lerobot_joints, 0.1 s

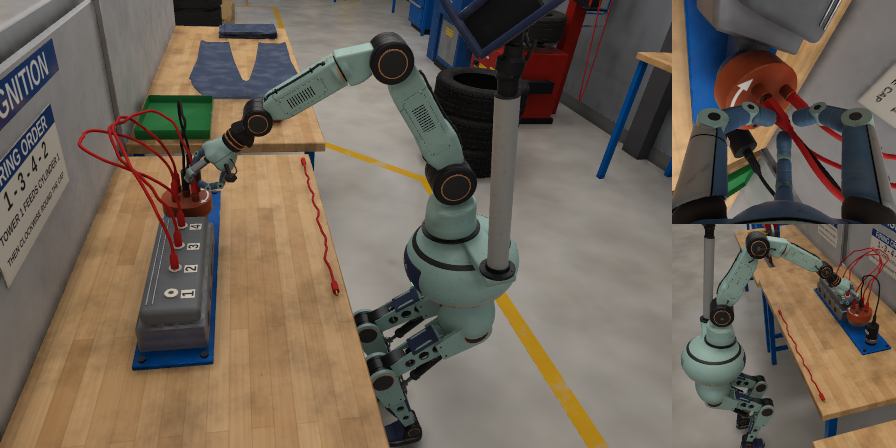R joints 5 16 96 -5 14 8, 648 -60 178, 68 -9 -73, 72 -10 68, 22, tips 0 -18 133, 16 9 133, -17 10 133. Torso joints 158. Base. Camera 514 1176 834, -17 -82 -54, -98 16 6
{"j1.pos": 4.7, "j2.pos": 16.3, "j3.pos": 95.6, "j4.pos": -4.6, "j5.pos": 13.8, "j6.pos": 7.5, "grip.pos": 15, "thumb_x.pos": 0.0, "thumb_y.pos": -18.3, "thumb_z.pos": 132.9, "index_x.pos": 16.2, "index_y.pos": 9.4, "index_z.pos": 132.7, "middle_x.pos": -16.8, "middle_y.pos": 9.7, "middle_z.pos": 132.7, "t1.pos": 157.6, "forward.pos": 0.0, "left.pos": 0.0, "turn_left.pos": 0.0}

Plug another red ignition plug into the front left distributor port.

{"j1.pos": 4.7, "j2.pos": 16.3, "j3.pos": 95.5, "j4.pos": -4.5, "j5.pos": 13.8, "j6.pos": 7.3, "grip.pos": 12, "thumb_x.pos": 0.0, "thumb_y.pos": -20.9, "thumb_z.pos": 132.8, "index_x.pos": 11.9, "index_y.pos": 6.7, "index_z.pos": 132.9, "middle_x.pos": -12.9, "middle_y.pos": 6.8, "middle_z.pos": 132.7, "t1.pos": 157.6, "forward.pos": 0.2, "left.pos": 0.0, "turn_left.pos": 0.0}
